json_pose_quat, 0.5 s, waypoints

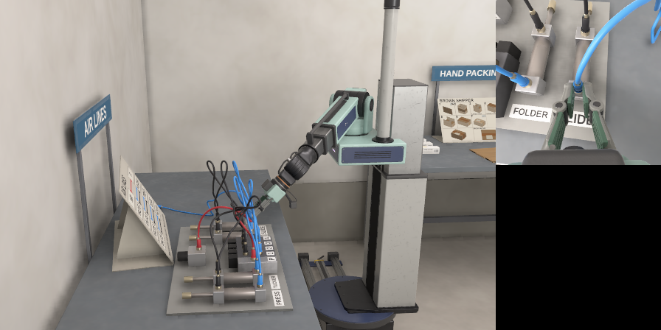R 519 480 897, 70 10 -70, 15 -99 0, 11. Base. Camera 633 2211 1591, -5 -96 -28, -100 6 -1
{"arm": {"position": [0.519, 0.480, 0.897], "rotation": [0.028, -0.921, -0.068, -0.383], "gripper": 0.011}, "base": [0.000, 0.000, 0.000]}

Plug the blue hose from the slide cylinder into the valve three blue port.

{"arm": {"position": [0.512, 0.478, 0.902], "rotation": [0.030, -0.920, -0.070, -0.385], "gripper": 0.026}}
